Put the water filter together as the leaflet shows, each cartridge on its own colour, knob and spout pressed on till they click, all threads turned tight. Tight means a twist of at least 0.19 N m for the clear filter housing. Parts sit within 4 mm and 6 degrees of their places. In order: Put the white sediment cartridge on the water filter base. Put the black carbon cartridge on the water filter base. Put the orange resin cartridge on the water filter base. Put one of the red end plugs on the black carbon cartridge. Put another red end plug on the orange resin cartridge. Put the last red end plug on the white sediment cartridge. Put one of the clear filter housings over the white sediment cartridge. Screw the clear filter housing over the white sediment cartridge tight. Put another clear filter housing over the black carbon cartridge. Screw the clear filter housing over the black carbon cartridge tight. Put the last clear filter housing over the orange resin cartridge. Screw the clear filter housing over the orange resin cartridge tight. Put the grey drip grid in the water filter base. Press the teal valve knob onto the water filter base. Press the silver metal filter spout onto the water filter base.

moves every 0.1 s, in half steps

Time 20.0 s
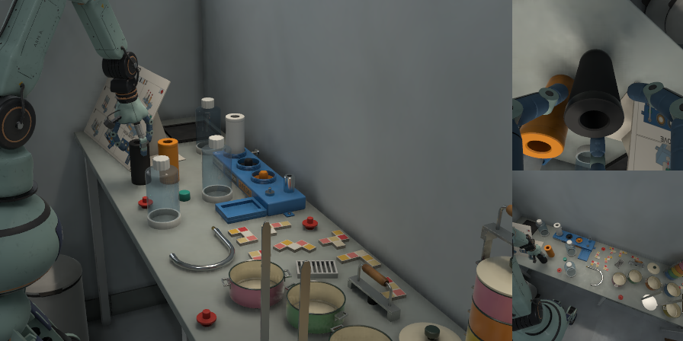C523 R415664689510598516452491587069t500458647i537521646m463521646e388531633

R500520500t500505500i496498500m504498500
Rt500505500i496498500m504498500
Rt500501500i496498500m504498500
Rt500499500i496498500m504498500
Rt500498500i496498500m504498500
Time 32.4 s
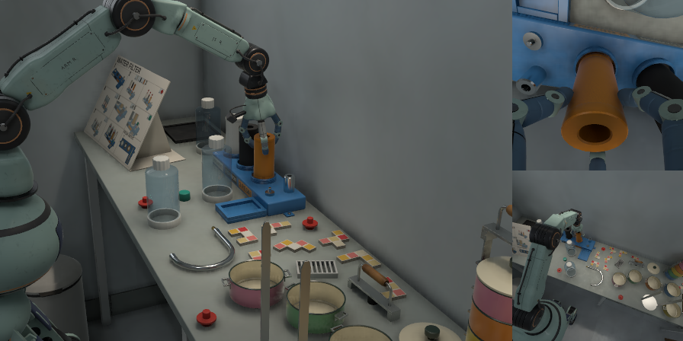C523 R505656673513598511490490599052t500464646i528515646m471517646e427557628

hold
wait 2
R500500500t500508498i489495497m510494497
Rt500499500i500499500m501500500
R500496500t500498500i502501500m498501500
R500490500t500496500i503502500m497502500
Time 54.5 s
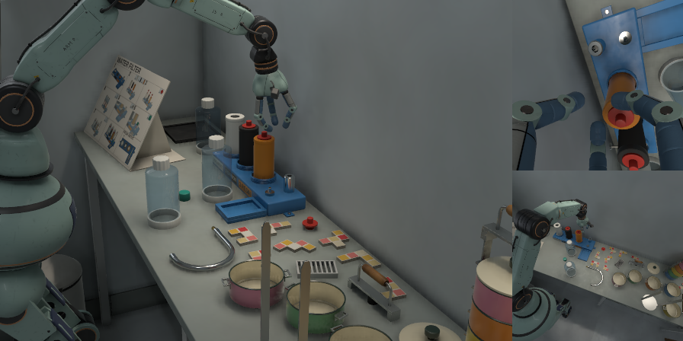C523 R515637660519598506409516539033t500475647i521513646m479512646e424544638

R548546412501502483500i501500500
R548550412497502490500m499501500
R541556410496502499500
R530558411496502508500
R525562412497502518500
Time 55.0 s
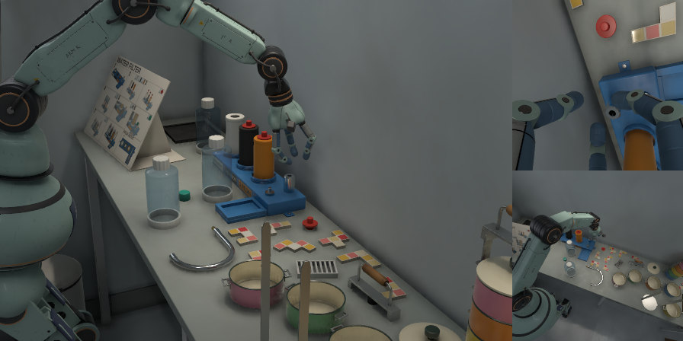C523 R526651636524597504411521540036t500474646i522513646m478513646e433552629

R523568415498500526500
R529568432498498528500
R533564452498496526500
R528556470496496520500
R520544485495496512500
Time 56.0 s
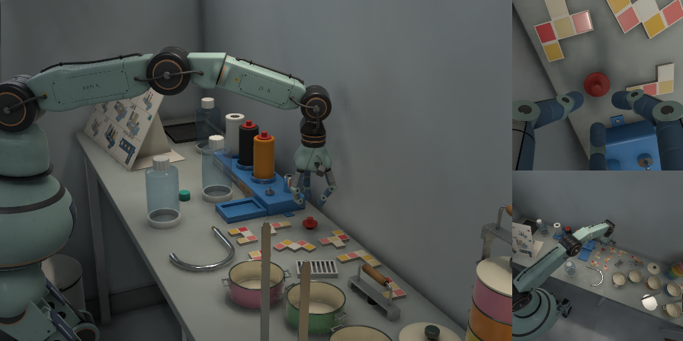C523 R534672619498600501407498537036t500474646i522513646m478513646e450589621

R497554497
R497560499499500498500t500505500i496498500m504497500
R500548500t500505500i496498500m504498500
R500526500t500505500i496498500m504498500
R500508500t500505500i496498500m504498500
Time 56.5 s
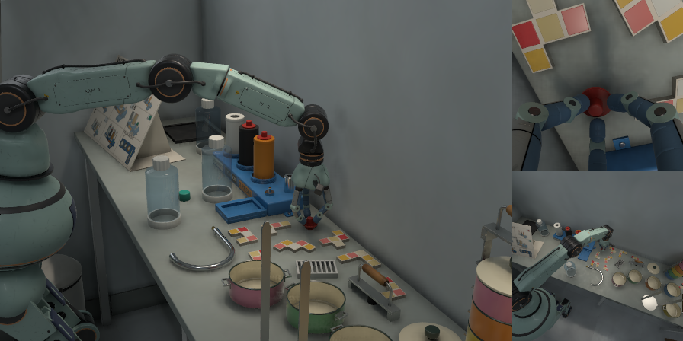C523 R534684619499600500407499537022t500483646i517510646m483510647e451594621

Rt500505500i496497500m504498500
Rt500505500i496497500m504498500
Rt500505500i496497500m504497500
Rt500499500i500499500m505497500
Rt500504498i494496497m506497497
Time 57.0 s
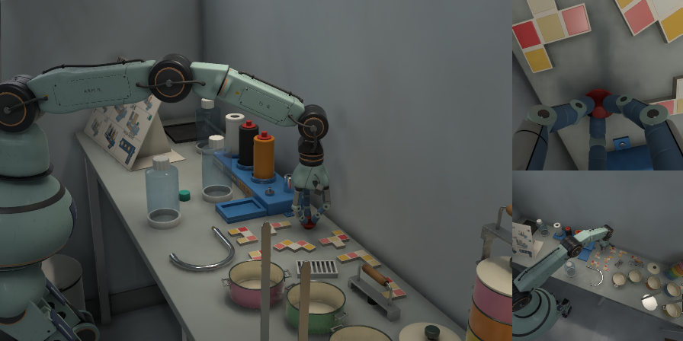C523 R534684619500600500407500537013t500487647i513508647m487507648e451594621

R500498500t500509495i488493493m511494493
R500478500t500511495i487494493
R498452501502498499500t500509495
R490426509505494494500
R484410522507490489500i489493494
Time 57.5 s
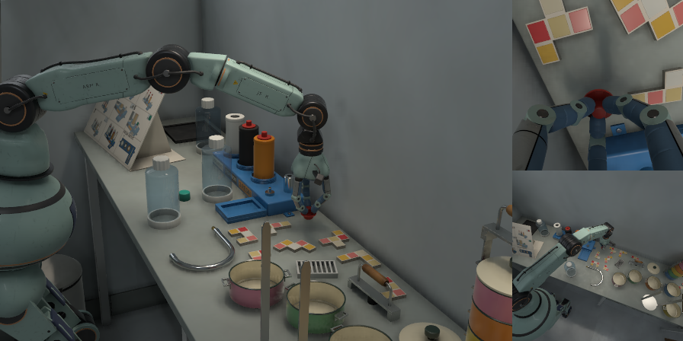C523 R533675619501600502406501535011t500488646i512508646m488507646e449585621

R476406537506488486500t500509496i488492493m511494493
R468414552501488485500t500508496i489493493m510494494
R464424566499488484500
R463432575498486482500i489493494
R461436582498486482500
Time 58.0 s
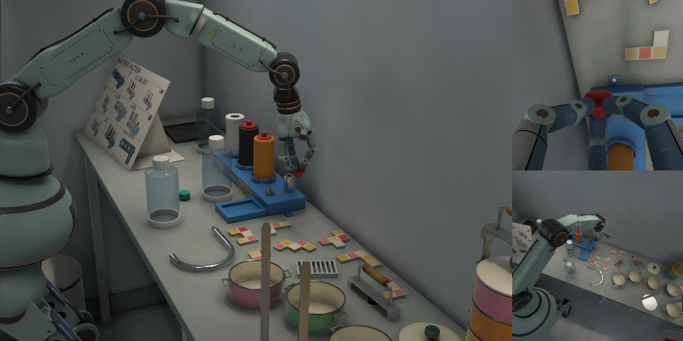C523 R525652634517598505404516524010t500488646i512507646m488506646e435555628

R463442583499486484500
R465444587500484485500
R465448587500484487500
R465452589501484489500
R463456589500484494500
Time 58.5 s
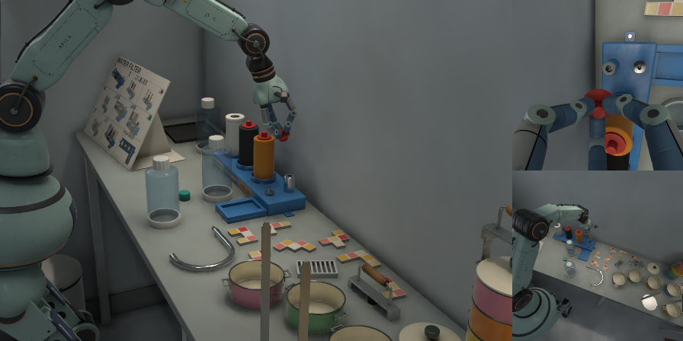C523 R516637658530595507405529510010t500488646i512507646m488506646e420540636

R457462591500484500500
R455470590501484504500
R451478591498482507500
R446486588497484511500
R445494591494484514500
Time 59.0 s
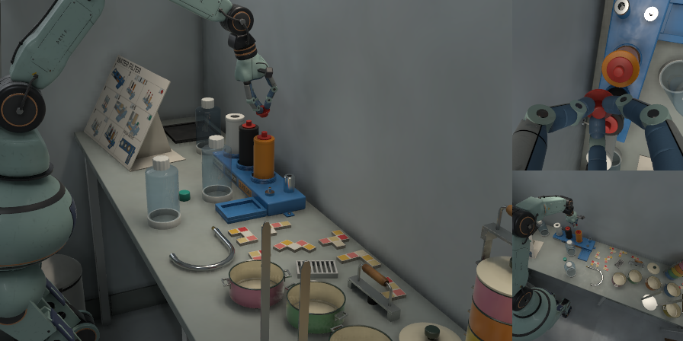C523 R502629683525596510403525495010t500488646i512507646m488506646e412536644

R447500592492484515500t500510495i488491492m512494493
R450508593491484518500t500508496i489492494m510495495
R450514595490482520500
R457520595489482518500
R464524591489484518500t500509496i488492493m511495494
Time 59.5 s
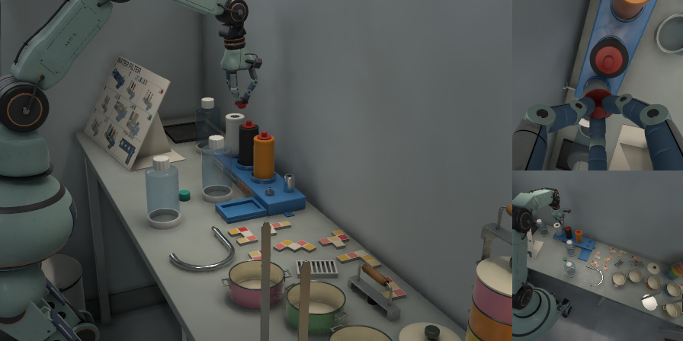C523 R488632708508600503403509477011t500488646i512507646m488507646e414544658

R474530577493484517500i489493494m510495495
R486534557498488513500
R496522527500494506500t500508496
R500506506501498502500
hold
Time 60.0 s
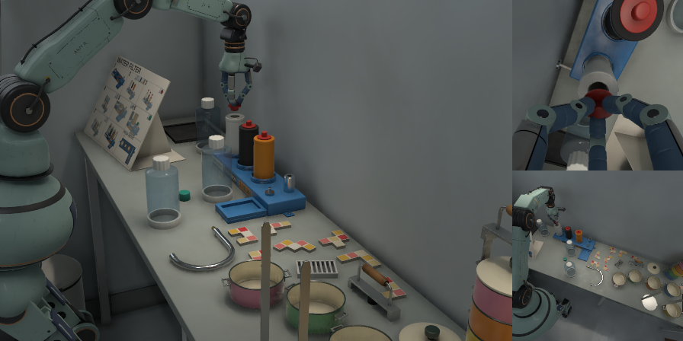C523 R484638720499600499405499469011t500488646i512507646m488507646e419554667

hold
R500518500499500496500
R501536502500500494500
R499536503501500496500
R498528501499500498500
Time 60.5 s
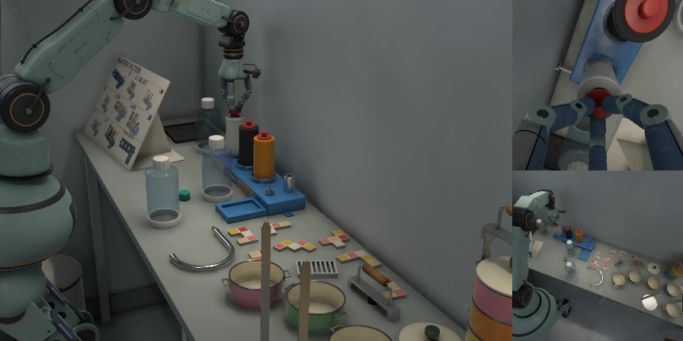C523 R484643721502600500405501469011t500488646i512507646m488507646e419555667

R500524500
R500534500t500510495i487491492m511494494
R501538502t500511495i486491492m513493493
R501542502t500512494i484491491m515491491
R500536500
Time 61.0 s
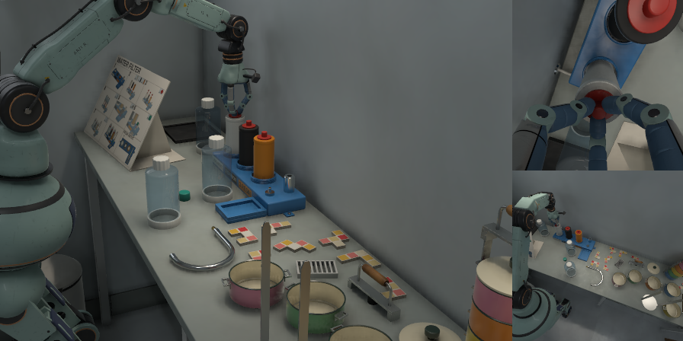C523 R484646721503600500405502469010t500489646i512507645m489507645e419555668

hold
hold
R501524502t500506497i492495496m508496496
R501512502t500500501i499500500m501500500
R500498500t500498500i502501500m498501500
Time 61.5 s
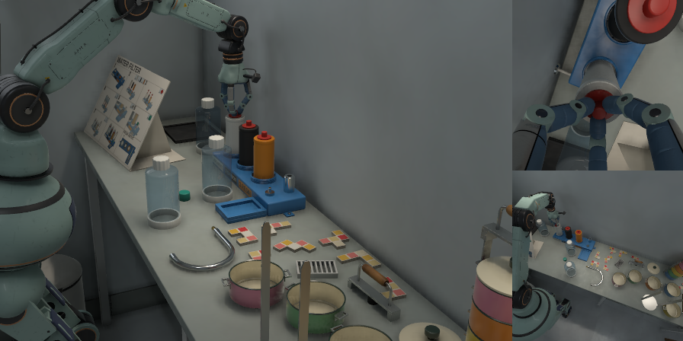C523 R484646721502600499405502469012t500488646i513508646m488507645e419556668

R498482501i501500500m499500500
R489464506t500497500i502501500m498501500
R478456511501500497500t500493500i504503500m495503500
R462462531503500497500t500481501i516509501m484509501
R452472553505500496500t500481500i515509501m484509501
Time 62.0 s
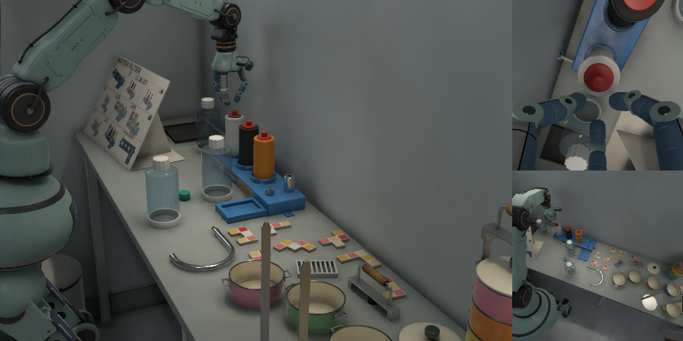C523 R478637725504600501405504469037t500473647i523513646m478513646e415551667

R450480575506500498500t500487500m488507501
R452482588
R452488593501500504500
R449496590498500507500t500499500
R454506573496500508500m499501500
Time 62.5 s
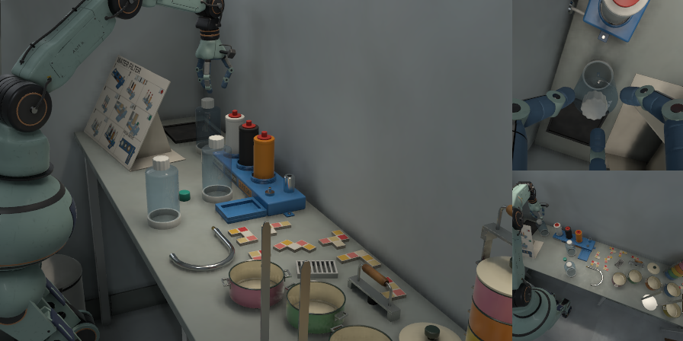C523 R464634749501600501405502469055t500464646i531518647m470517647e410556678

R462512552495500506500
R479508526497500505500
hold
R502500499
hold
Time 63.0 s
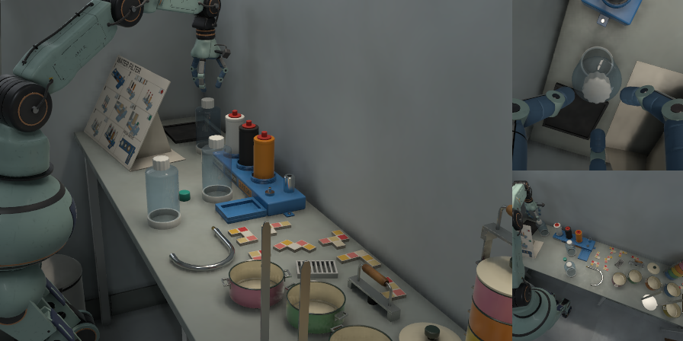C523 R460635753499600499405499469056t500464646i531518647m469518647e410562684

R500506500
R500530500
R499554498t500505500i496498500m504497500
R502558499
R500548500t500505500i496498500m504497500
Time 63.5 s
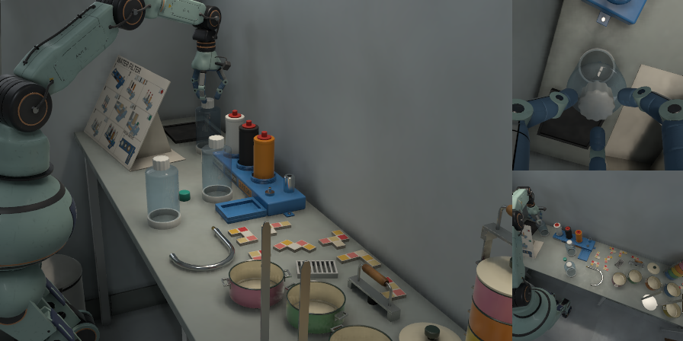C523 R460646753498600499405498469048t500468646i528516647m472516647e411564685

R500526500t500505500i496497500m504498500
R500508500t500505500i496497500m504498500
Rt500505500i496497500m504498500
Rt500499500i495498500m504498500
Ri499500500m504498500
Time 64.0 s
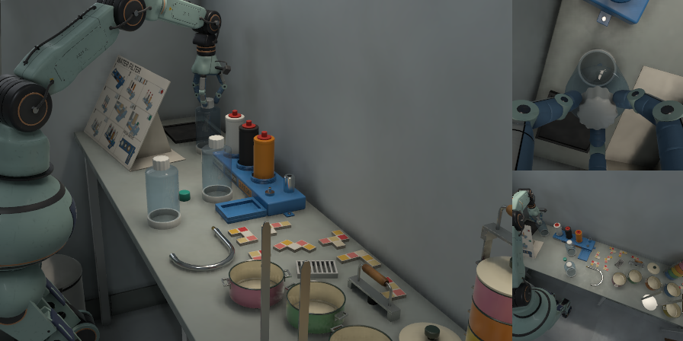C523 R460648753499600499405498469038t500472647i523513647m477513647e411565685

Rm504497500
R500496500t500504499i495497498m504498498
R500478500t500511496i486492494m512494494
R501454497t500515494i481490491m517491491
R503436495t500516494i480489490m519490490
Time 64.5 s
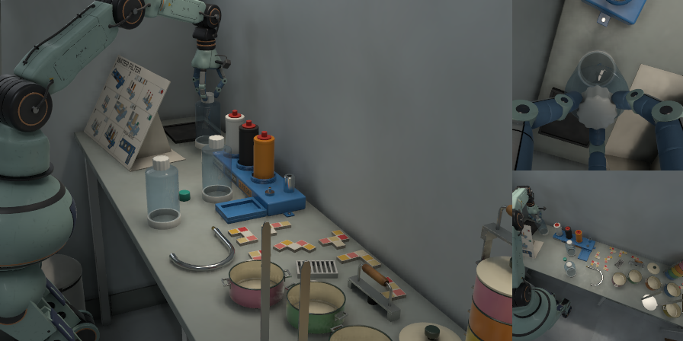C523 R460641753499600500405499469034t500474646i522513646m480511646e410563684

R507426489501498497500i479488489m519489490
R510414480t500517493i477486487m522488488
R511404469t500519492i474485485m524486486
R513404460t500520491i473484484m526486485
R518404457
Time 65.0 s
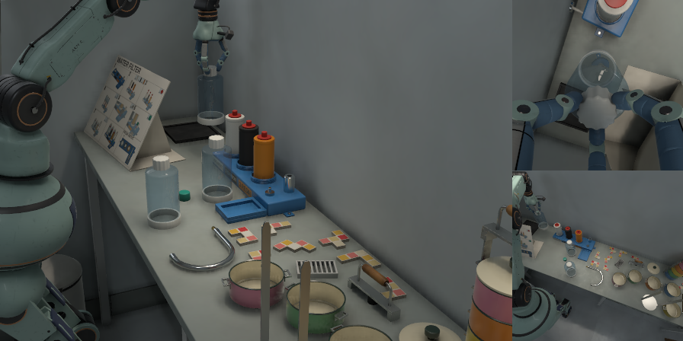C523 R464617746500600500405500468033t500474646i521512646m480511646e409555678

R521408454
R526414450
R529420440
R535430432498502501500
R544456434
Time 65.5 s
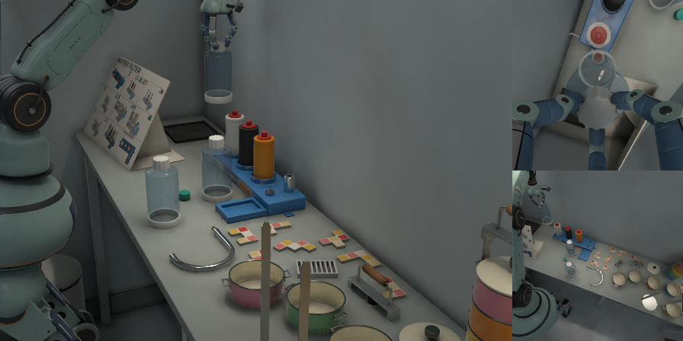C523 R472596730500600500405500468033t500474646i521512646m480511646e411549670

R553480437
R556506451499500503500
R549520468
R529518487
R509506495
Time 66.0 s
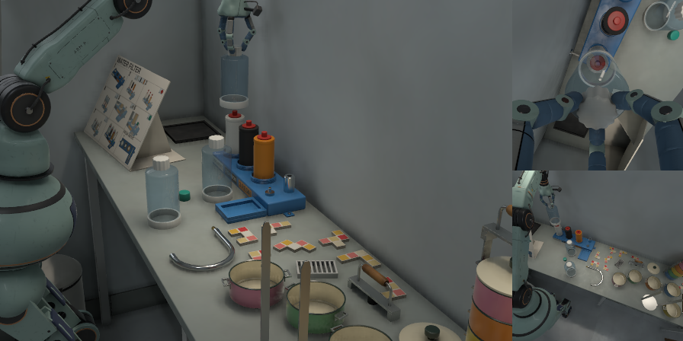C523 R484598721498600500405498468033t500474646i521512646m480511646e418554667

hold
hold
R498526501497500499500i473485484m525488485
R496552501497500497500
R496566501
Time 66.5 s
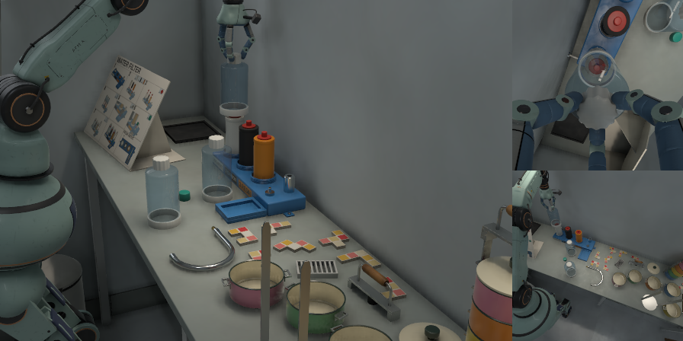C523 R483604721499600498405499468033t500474646i521512646m480511646e417552666

R498572501
R500576500
R500574500
R500574500
R500570500
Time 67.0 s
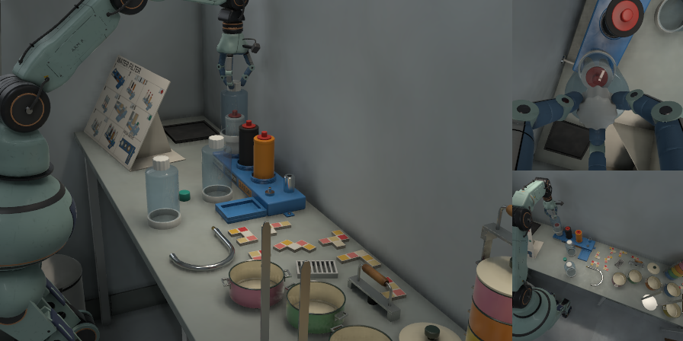C523 R483626721500600498405499469033t500474646i521513646m480511646e417551666

R500556500
R500540500
R500528500
R500520500499506498500
R500512500501544497500
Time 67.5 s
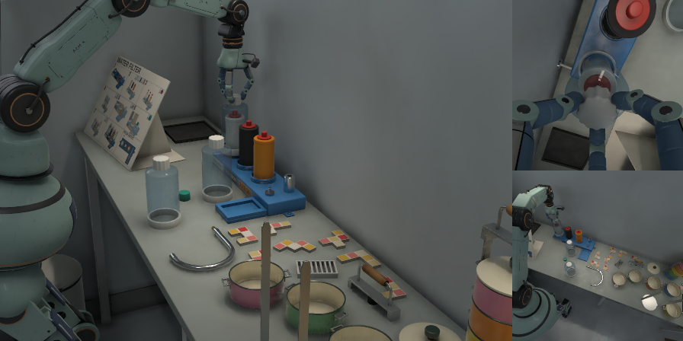C523 R483636721500600498403500474033t500474646i522512646m480511646e418553667

R500506500502586499500
R501500502502604499500
R501502502501608497500
R501502502501606497500
R500500500502606499500
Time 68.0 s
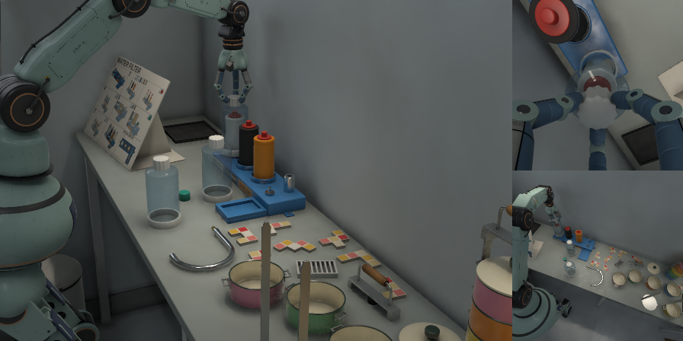C523 R483636721500600498424502565033t500474646i522512646m480511645e418553667

R500502500502606499500
R500502500501606497500
R500500500501608497500
R500502500501606497500
R499502498503608497500
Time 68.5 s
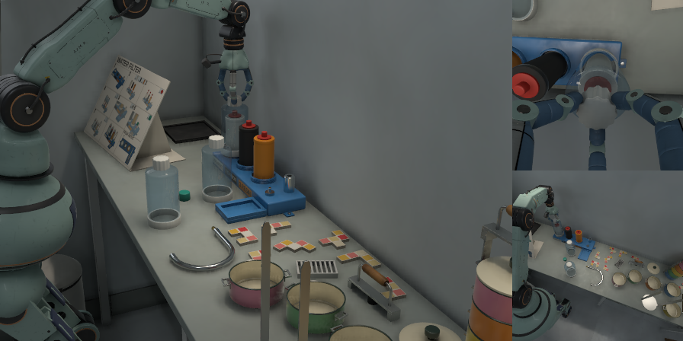C523 R484636720500600498514502599033t500474646i521512646m480511646e418554667

R497500499503606497500
R498500501501608497500
R498502501501608497500
R498502501501608497500
R498500501502608499500
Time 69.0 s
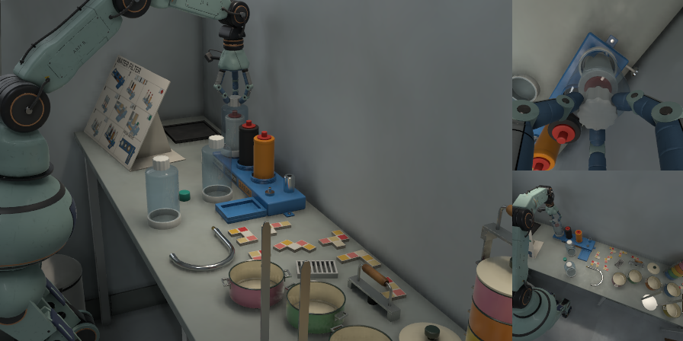C523 R483636720500600498592501540033t500475645i521513646m479512646e418553667

R498500501501606497500
R498502501501606497500
R496502501501606497500
R496500501501608497500
R498500501501606497500
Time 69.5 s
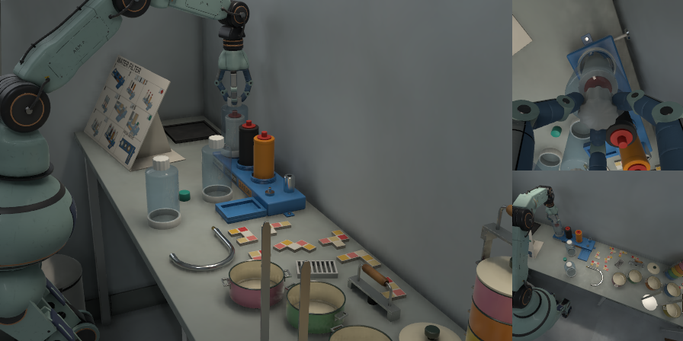C523 R483636720500600498583499444033t500475645i521513646m480512646e418553667

R498500501501598497500
R499500503500564500500
R499500503500524500500
hold
hold
R498502501t500514494i479488489m520490490
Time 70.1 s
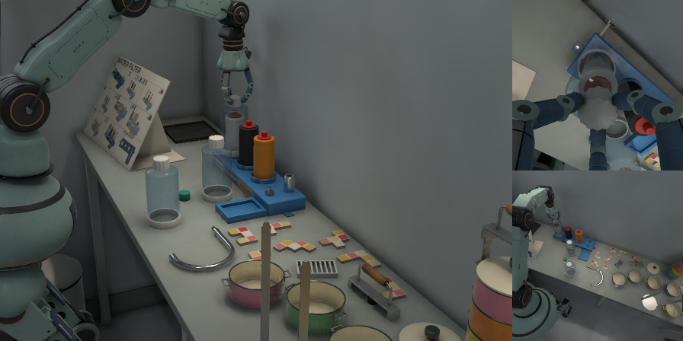C523 R483636720500600499556499417033t500475645i521514646m480512646e418553667

R498502501500496500500t500505498i492496497m507496497
R499502503500490500500t500499500i501500500m499500500
R499502503498478501500t500497500i502501500m497501500
R500502500498446501500t500496500i503501500m497502500
R500500500498416501500
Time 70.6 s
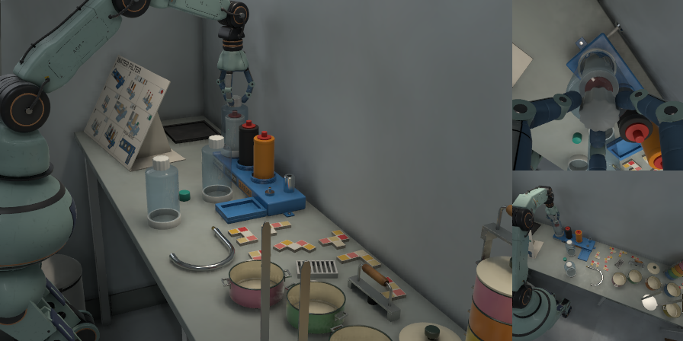C523 R483637720500600498572499430040t500473645i524516647m477514646e418553667

R500498500498402501500t500499500m499501500
R500500500499398503500t500499501i502500500m498501500
R500500500499398503500t500498501m497501500
R500500500499398503500i502500500
R501500502498400501500
